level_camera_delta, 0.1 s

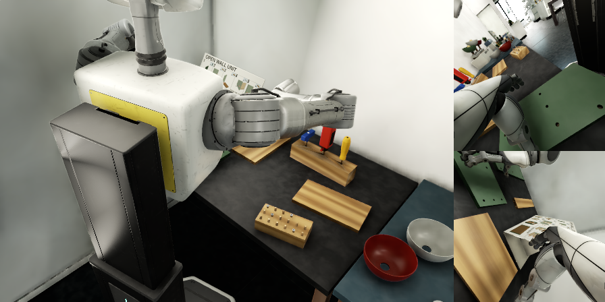R 188 833 1331, 27 88 38, -84 2 54, 104, tips 9 -10 133, 25 112 135, 7 113 135, -11 113 131. L -123 936 1212, 1 100 -2, -70 3 71, 104, tips 6 37 116, 25 -138 116, 6 -139 116, -11 -139 112. Base. Camera 1736, 0 61 79, 100 0 0

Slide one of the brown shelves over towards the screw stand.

R479530480488507512500t500500500i500500500 L500500500500500500500t500500500i500500500m500500500r500499500 B500500500
